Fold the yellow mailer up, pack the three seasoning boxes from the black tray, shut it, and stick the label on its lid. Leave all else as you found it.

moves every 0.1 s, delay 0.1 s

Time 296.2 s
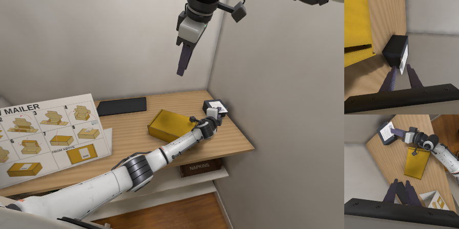C541 R508541360485591540460531414028e564497276 L571612385555527579494407537036e474588287 E514541

hold
L500500500499500500464
hold
hold
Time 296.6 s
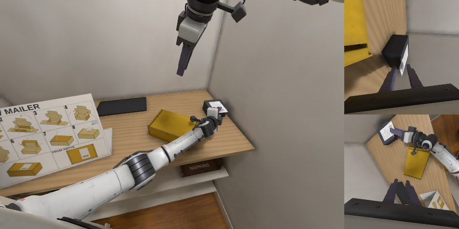C541 R508541360485591540460531414028e564497276 L571612385555528579494407537036e474588287 E514541

hold
hold
hold
hold
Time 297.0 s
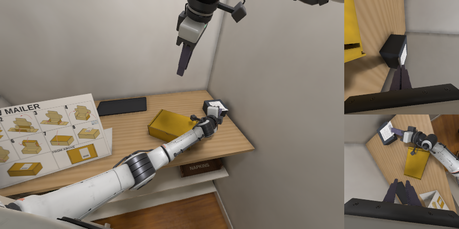C541 R508541360485591540460531414028e564497276 L571610386555527579494407536000e474588288 E514541

hold
hold
L498501498
L497493496
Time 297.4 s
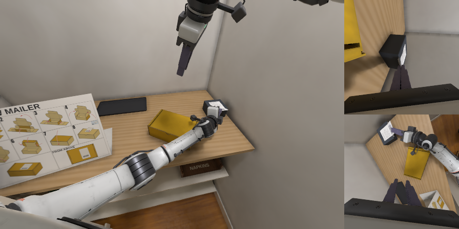C541 R508541360485591540460531414028e564497276 L571610386555526579494407535000e473589288 E514541

L495486493499500500500
L494481490
L494481492
L495483493e489502504
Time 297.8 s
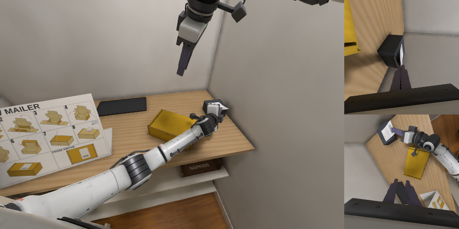C541 R508541360485591540460531414028e564497276 L569603382555527579494407537000e469591288 E514541

L494482491
L493482491
L496490494
hold
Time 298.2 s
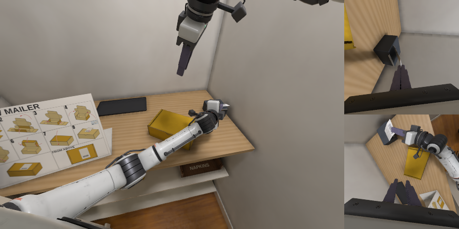C541 R508541360485591540460531414028e564497276 L566596378555528579494407537000e465592289 E514541

hold
hold
hold
hold
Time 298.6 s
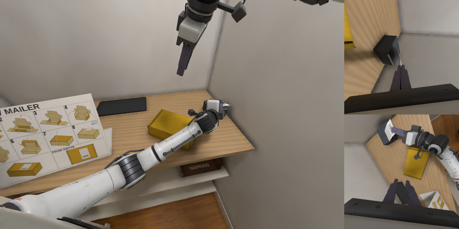C541 R508541360485591540460531414028e564497276 L566596378555528579494407537000e465592289 E514541

L486484492496499503500
L472471483493499506500
L467472477491504507500e473495515
L467481476489509506500e468493517
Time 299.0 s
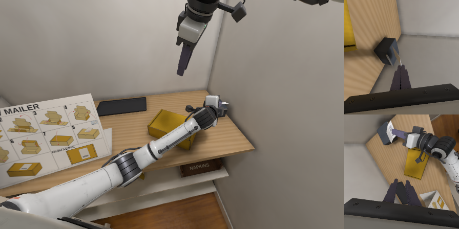C541 R508541360485591540460531414028e564497276 L559588373554536576499410543000e458591293 E514541

L470490481490513504500
L472499487492516502500
L470504493494517499500
L466506497497518497500
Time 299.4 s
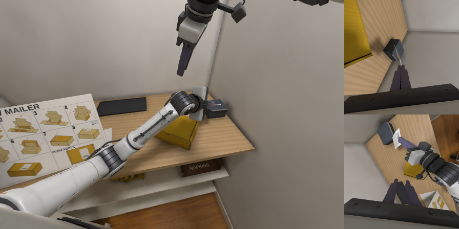C541 R508541360485591540460531414028e564497276 L545584366565548559513416553000e440590297 E514541

L460507500501518495500
L454506500505516493500
L451505496508513492500
R501502501501500500500 L451505491511511492500
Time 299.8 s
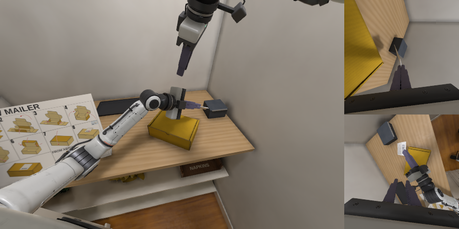C541 R508541360485591540460531414028e564497276 L527587365581540542519413546000e416591291 E514541

R506513505508501502500 L453505484513508492500
R512525508514501504500 L457504479513506492500
R514529507516503506500 L468504479511504494500
R512528507515507508500 L478503481509502495500
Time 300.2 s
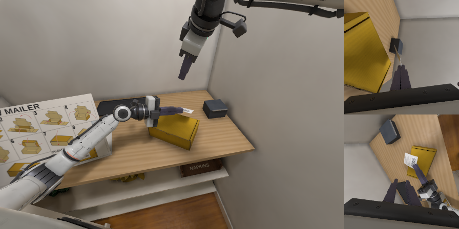C541 R511548362482583553457542420028e578498273 L507589358590523538513405527000e397593275 E514541

R510525506512510508500 L481503482507502496500
R510523506510512508500 L483505484506502497500
R509520507508513508500 L490511490504501498500
R508517508506514508500e496499501 L498518496
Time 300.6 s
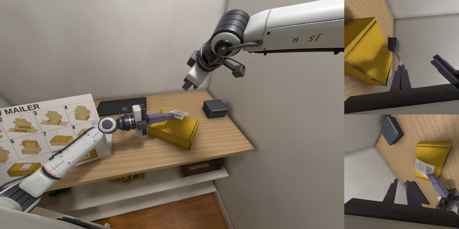C541 R516560365483570570440549437028e584498271 L499591350591514538508402517000e393596264 E514541

R507515510505515508500 L501521500
R506512510504516508500 L500519500
R507510512502517508500 L500512500500500500500
R507509514501517508500
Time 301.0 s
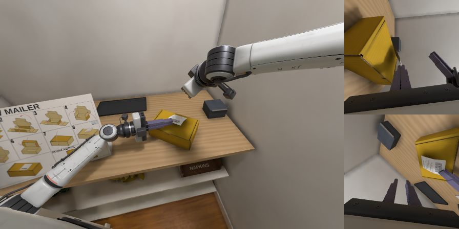C541 R519566369492563577422544456028e580501274 L499600350592513538507402516000e396599261 E514541

R505507515500517507500
R504506515498517507500
R503505516496516507500
R501505515495515507500
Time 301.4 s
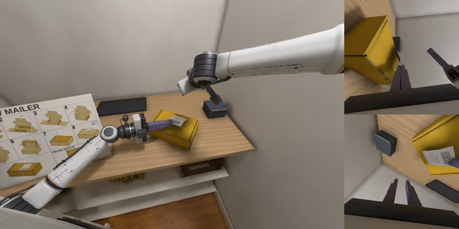C541 R521569376505564576408534478028e572505279 L499600350592513538507402516000e396599261 E514541

R498506512493514506500
R495507508491513507500
R492508502489512508500
R490510495488510508500
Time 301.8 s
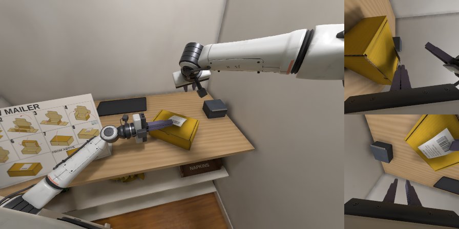C541 R520572381513574566402521495028e562512283 L499600350592513538507402516000e396599261 E514541

R487512488488508509500
R485514482488507509500
R485515477488507510500
R485513477489506509500
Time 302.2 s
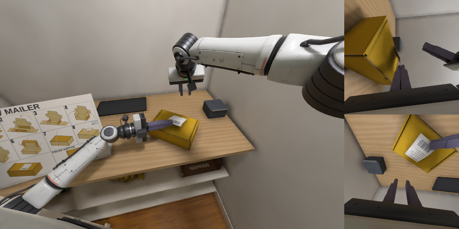C541 R514577374509587549400507504028e557516285 L499600350592513538507402516000e396599262 E514541

R490509484493503506500
R495505493497501503500
R499501498
hold
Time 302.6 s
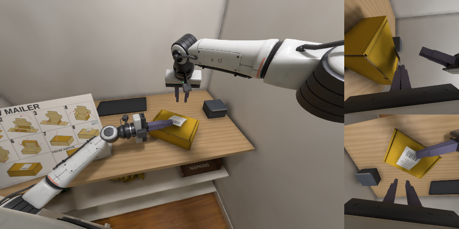C541 R510581369504591540400500509028e557517285 L499600350592513538507402516000e396599261 E514541

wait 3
R500499499
R500499498
hold
hold
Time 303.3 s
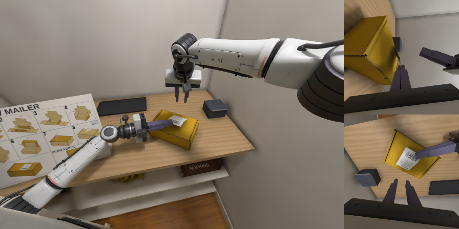C541 R510580368504591541400500509028e558517285 L499600350592513538507402516000e396599262 E514541

hold
hold
Le512510494
Le522518489
Le525518489
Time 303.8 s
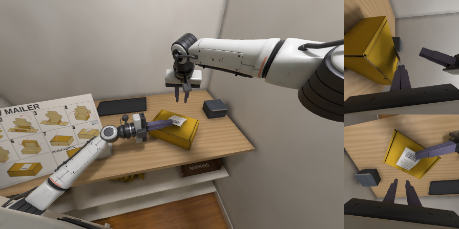C541 R510580368504591540400500509028e558517285 L499600350592513538507402516000e401603259 E514541

Le527517490
Le528515491
Le519510494
hold
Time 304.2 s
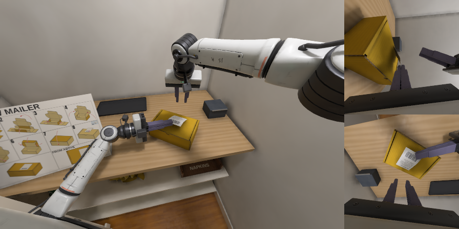C541 R510580368504591540400500509028e558517285 L499600350592513538507402516000e412609256 E514541

hold
hold
R500518500 L500505500
R500536500 L500509500
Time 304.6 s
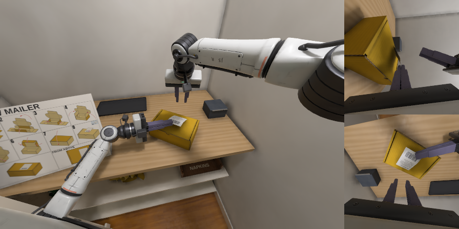C541 R510583368504591540400500509028e558518285 L499600350592513538507402516000e412609256 E514541

R500543501 L501511500
R501542501e500516503 L501510499
R500540500 L500506499
R499536499
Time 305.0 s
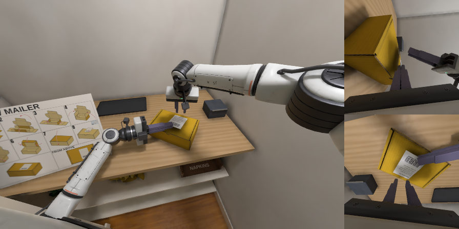C541 R510602368504591540400500509028e558526287 L499604350592513538507402516000e413610254 E514541

R500529501
R500521502
R500511501
hold
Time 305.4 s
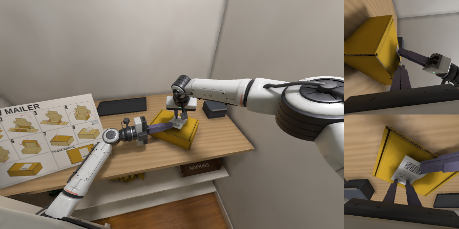C541 R510609369504591541400500509028e557530288 L499605350591513539508402516000e413610255 E514541

hold
hold
hold
L500499500500500500513
hold
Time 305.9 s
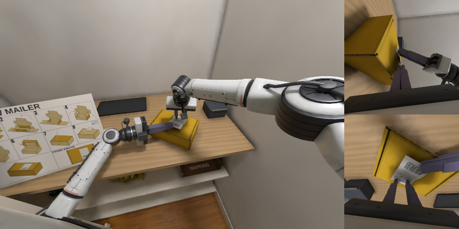C541 R510609369504591541400500509028e557530288 L499605350591514539508402516000e413610255 E514541

hold
L500499500501501499500
L500500500
L500501501500500500500
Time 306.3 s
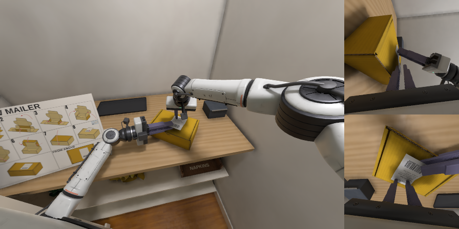C541 R510609369504591541400500509028e557530288 L499604350592513538507401515013e413610255 E514541

hold
hold
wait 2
L497500500
L490500497
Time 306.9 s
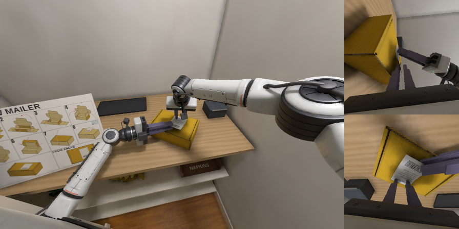C541 R510609369504591541400500509028e557530288 L499604350591513538507401515013e413610254 E514541

L486501495
L484501495
L485494496
L486483496
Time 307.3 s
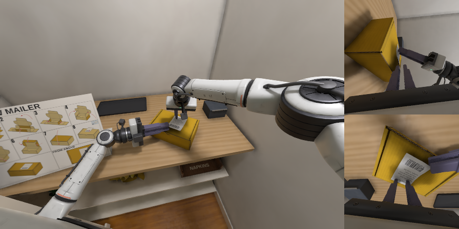C541 R510609369504591541400500509028e557530288 L492604347591513538508401515013e409609251 E514541

L490482497
L495492499
hold
hold
